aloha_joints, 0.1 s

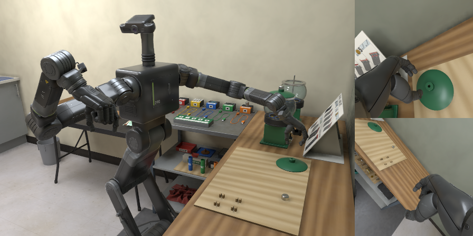R joints -36 76 85 103 106 -105 -20, 262 -508 403, 0 0 -100, 88 48 0, 36, tips 15 12 125, 15 81 126, 6 44 74, -10 41 66, -21 39 60. L joints 65 43 -66 77 40 -72 59, 613 333 131, 0 1 -100, -91 -43 0, 43, tips 15 -17 124, 24 -76 125, 6 -76 125, -10 -40 66, -21 -40 60. Torso joints 389. Base. Camera 938 -1013 718, -58 75 -33, 80 60 -2
[1.134, 0.759, -1.147, 1.350, 0.695, -1.253, 1.035, 0.45, 0.015, -0.017, 0.124, 0.024, -0.076, 0.125, 0.006, -0.076, 0.125, -0.010, -0.040, 0.066, -0.021, -0.040, 0.060, -0.624, 1.332, 1.476, 1.794, 1.850, -1.833, -0.345, 0.37, 0.015, 0.012, 0.125, 0.015, 0.081, 0.126, 0.006, 0.044, 0.074, -0.010, 0.041, 0.066, -0.021, 0.039, 0.060, 0.389, 0.000, 0.000, 0.000]

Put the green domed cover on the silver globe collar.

[1.082, 0.740, -1.162, 1.312, 0.656, -1.185, 1.062, 0.46, 0.015, -0.017, 0.124, 0.023, -0.075, 0.125, 0.006, -0.076, 0.125, -0.010, -0.040, 0.066, -0.021, -0.040, 0.059, -0.623, 1.333, 1.476, 1.793, 1.850, -1.834, -0.345, 0.37, 0.016, 0.011, 0.125, 0.015, 0.081, 0.126, 0.006, 0.044, 0.074, -0.010, 0.041, 0.066, -0.021, 0.039, 0.060, 0.388, 0.000, 0.000, 0.000]
